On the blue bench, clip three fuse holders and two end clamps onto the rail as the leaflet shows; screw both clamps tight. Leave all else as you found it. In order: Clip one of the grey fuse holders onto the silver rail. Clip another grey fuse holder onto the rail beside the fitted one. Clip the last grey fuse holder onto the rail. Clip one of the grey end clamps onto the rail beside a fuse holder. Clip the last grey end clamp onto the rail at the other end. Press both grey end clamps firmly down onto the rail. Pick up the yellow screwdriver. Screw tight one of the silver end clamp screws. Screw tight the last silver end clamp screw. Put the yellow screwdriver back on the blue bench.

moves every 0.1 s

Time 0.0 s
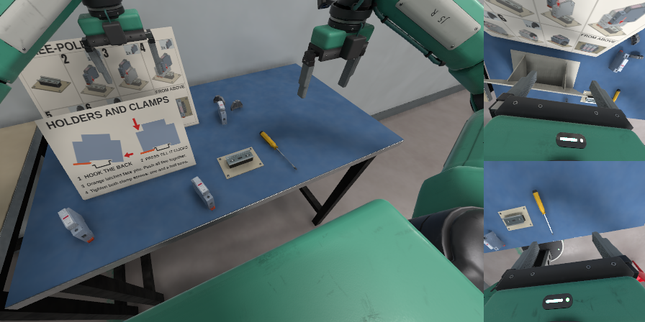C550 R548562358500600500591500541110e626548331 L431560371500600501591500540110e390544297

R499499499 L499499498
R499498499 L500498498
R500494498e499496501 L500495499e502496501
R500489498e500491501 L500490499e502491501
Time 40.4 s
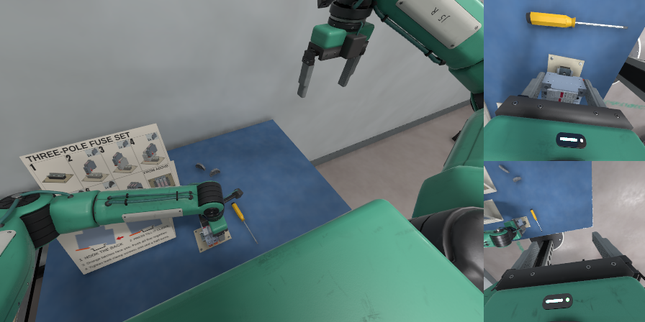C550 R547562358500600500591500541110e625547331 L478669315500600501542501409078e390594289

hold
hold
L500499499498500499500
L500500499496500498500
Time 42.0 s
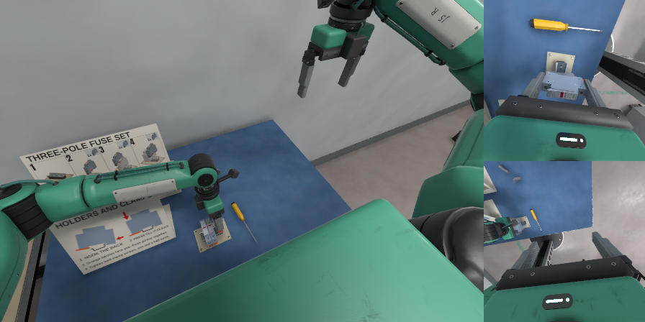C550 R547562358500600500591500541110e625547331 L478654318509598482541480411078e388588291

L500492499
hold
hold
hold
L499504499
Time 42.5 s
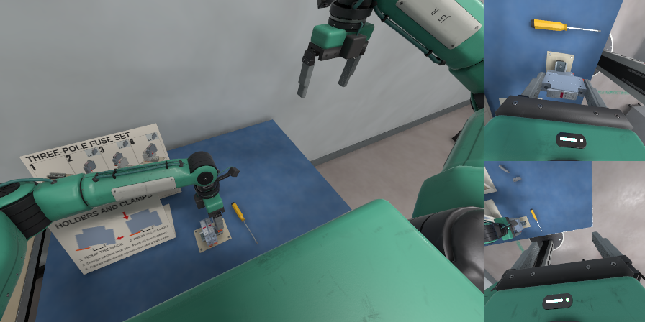C550 R547562358500600500591500541110e625547331 L478653318509598482541480411078e388587291

L499509498
L498519498
L498527498
L498528498
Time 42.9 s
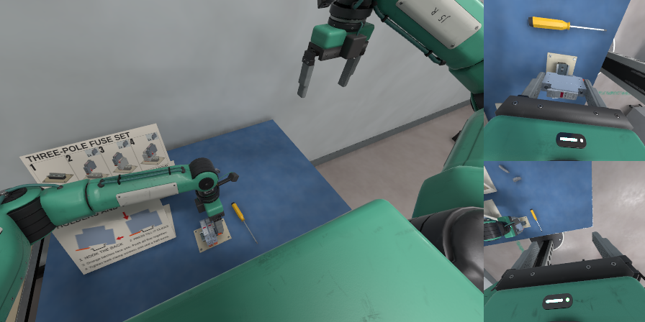C550 R547562358500600500591500541110e625547331 L477661317509598482541480411078e389592289

L498523498
L498517498
L499511498
L500506496
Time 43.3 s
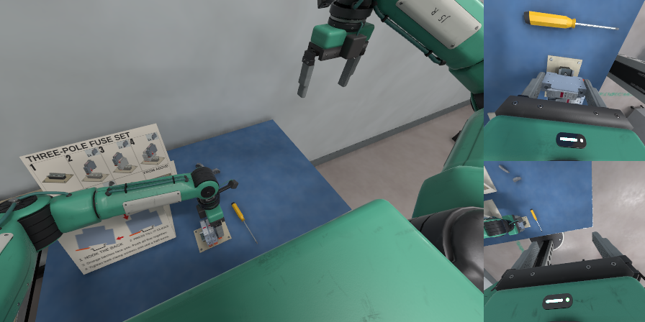C550 R547562358500600500591500541110e625547331 L477669317509598482541480411078e389596288

L501502495
L501500495
L501499495501500500500
L501500495504500501500
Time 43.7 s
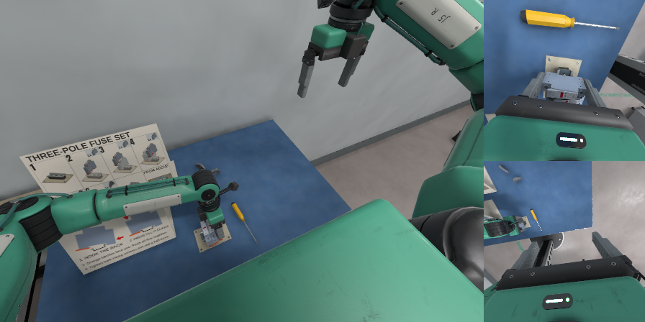C550 R547562358500600500591500541110e625547331 L477670316509598483541481411078e389596287

L500501496507500503500e501495503
L501501496508500504500
L501502496509500505500
L500502496508500504500
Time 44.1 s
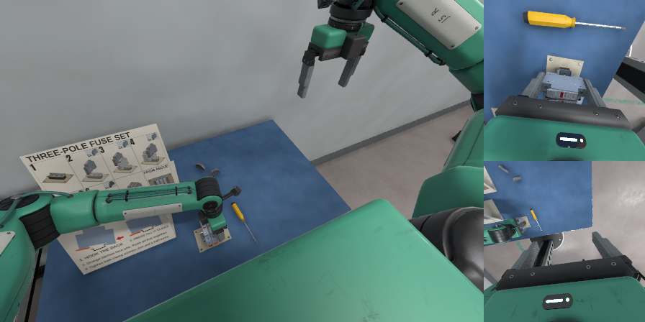C550 R547562358500600500591500541110e625547331 L478670316503600496542495409078e390595289

L500502497507500503500
L500500497
L500498498499500500500
L500496498
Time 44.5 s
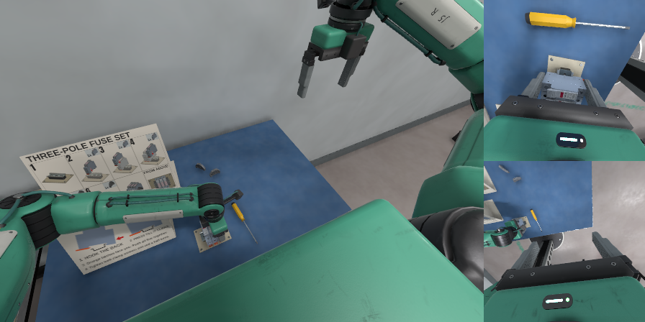C550 R547562358500600500591500541110e625547331 L478670315501600502542502409078e390594289

L499495498
L499494498
hold
hold
L500496498
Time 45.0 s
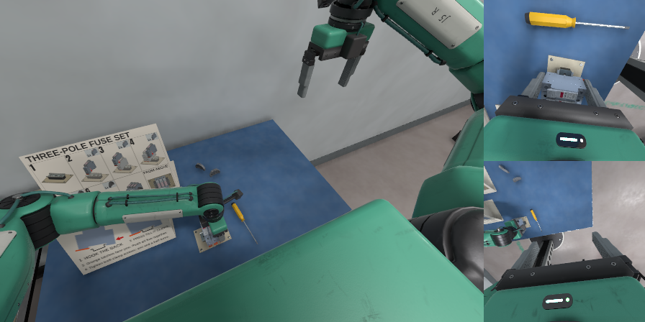C550 R547562357500600500591500541110e625547331 L478670315501600501542501409078e390594289

L500498498500500500515
L500499498
hold
hold
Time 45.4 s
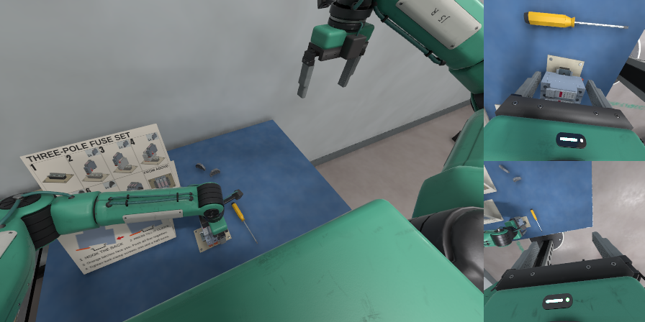C550 R547562358500600500591500541110e625547331 L478670315501600501542501409093e390595289

L499498500
L499493499
L499485499500500500477
L499473502
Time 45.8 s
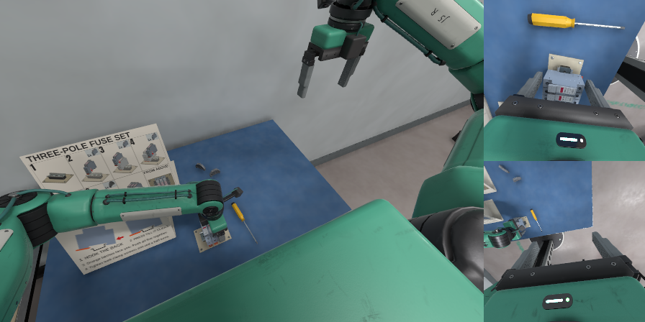C550 R547562358500600500591500541110e625547331 L477666315501600501542501409078e389593289

L498466508500503500500
L496468527500516500500
L492476550501530500500
L491494555499536500500e512479514
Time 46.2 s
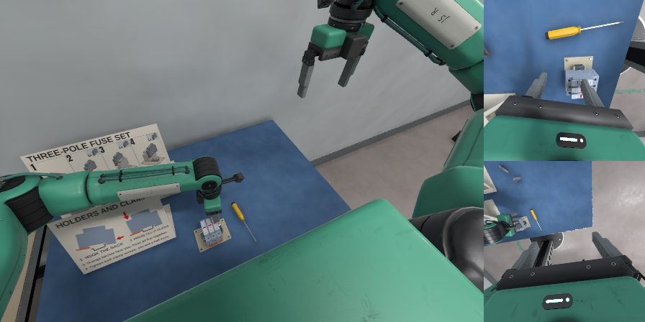C550 R547562358500600500591500541110e625547331 L475657330501600500513500401070e390585293

L490499559500537500500e516484514
L490499560500538500500e519489513
L490499559500538500500e525494514
L490499559501538500500e528495514
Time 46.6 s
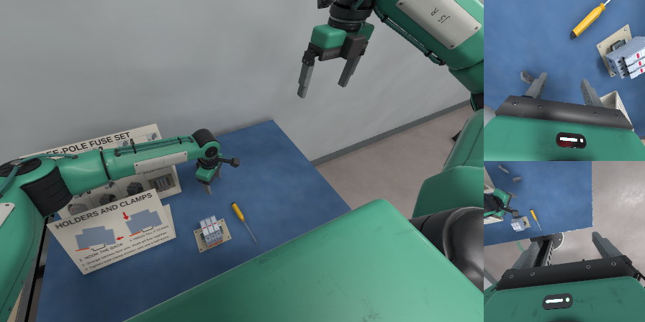C550 R547562357500600500591500541110e625547331 L471657356500600499457499410070e398579299

L490499559501538500500e533498514
L491500558501537500500e539500514
L491502554501534500500
L493509537501524500500
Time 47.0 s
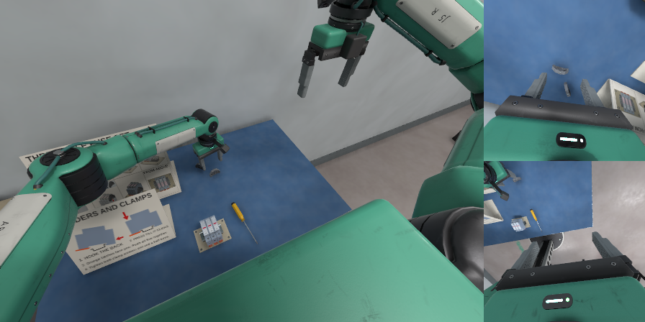C550 R547562357500600500591500541110e625547331 L467657380500600499418499443070e414578305

L496515519501513500500
L498513507502505500500
L499508501
L499504498
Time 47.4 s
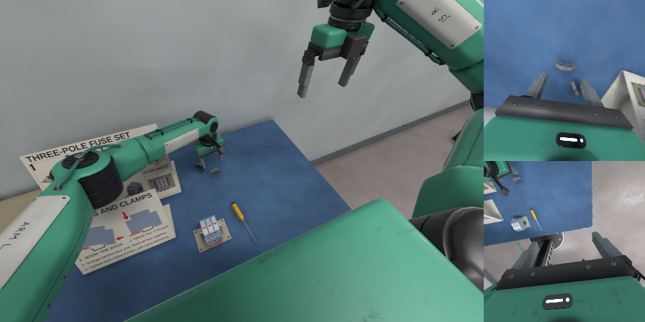C550 R547562357500600500591500541110e625547331 L467663383500600500414500449070e421582306

L499502498
hold
hold
hold
hold
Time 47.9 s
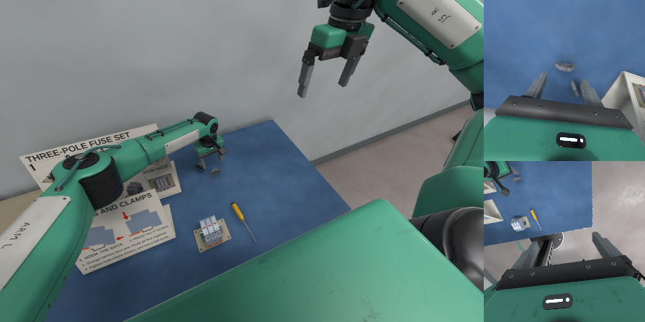C550 R547562357500600500591500541110e625547331 L467663383500600500414500449070e421582305

L500506497500499500500
L501514497
L501522497500499500500
L500525497
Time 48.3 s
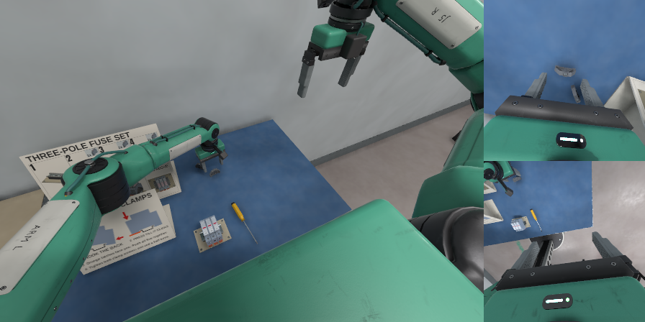C550 R547562357500600500591500541110e625547331 L467671383500600500415500447070e423586305

L500524497
L500521498
L499514499
L499509498
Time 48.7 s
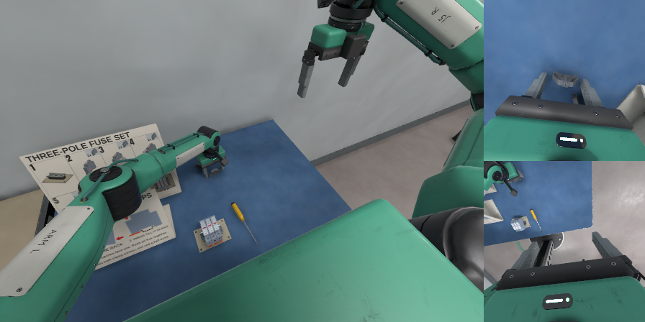C550 R547562357500600500591500541110e625547331 L467679383500600500415500447070e428592304

hold
L500500498
hold
L500499498500500500460
L499499498500500500460
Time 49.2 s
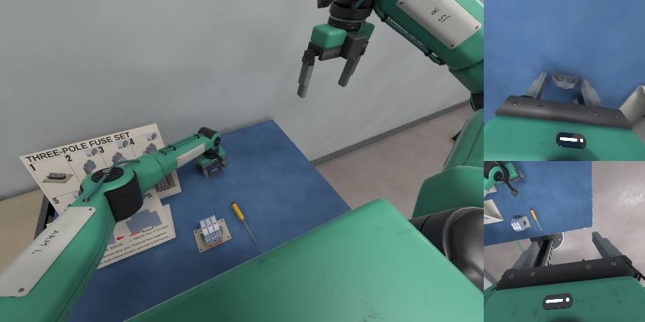C550 R547562357500600500591500541110e625547331 L467680383500600500415500447065e429592303

L499499498500500500460
L499498499501500500490
L500498498501500500490
L499498498500500500490
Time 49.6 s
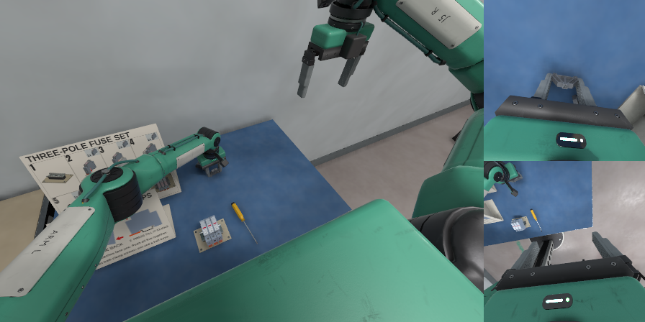C550 R547562357500600500591500541110e625547331 L467680383500600500415500447049e428592303

hold
L500499499
hold
hold
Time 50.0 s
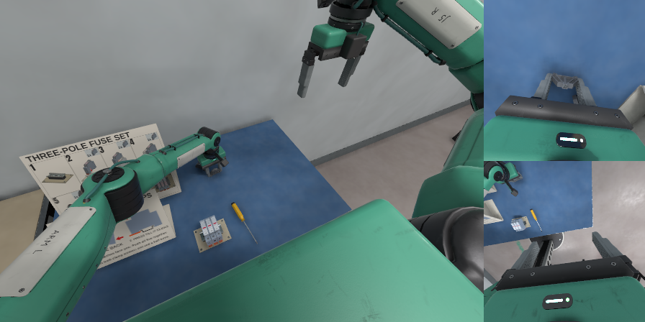C550 R547562357500600500591500541110e625547331 L467680383500600500415500447049e429592303

hold
L499492498e500494502
L499485497500499500500
L499475490500495500500
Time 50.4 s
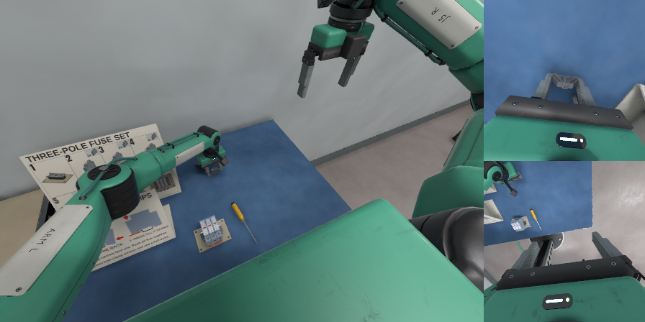C550 R547562357500600500591500541110e625547331 L467678383500600500415500447049e427590304

L498468478499489501500
L494471461498479502500
L493478445496470503500e454484491
L493482437495466503500
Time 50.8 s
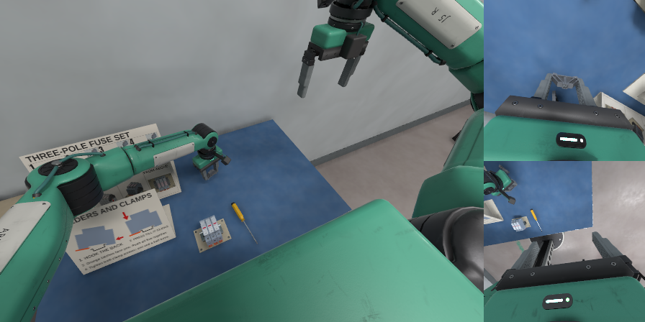C550 R547562357500600500591500541110e625547331 L466667371498600499430498429049e407582302

L493482435494465503500
L494483435494465502500
L494483436494465501500e464496482
L494483436494465500500
